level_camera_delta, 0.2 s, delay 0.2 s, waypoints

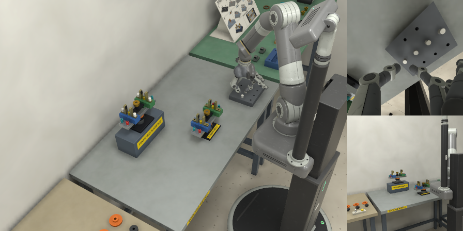R 295 1407 1649, 1 100 -1, 98 -1 22, 22, tips 0 -24 176, 30 124 157, 0 21 178, -30 120 161. Base. Camera 1494, -4 69 72, 100 6 0

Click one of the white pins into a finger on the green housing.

R500503500501500500501t500500500i500500500m500500500r500504496 B500500499
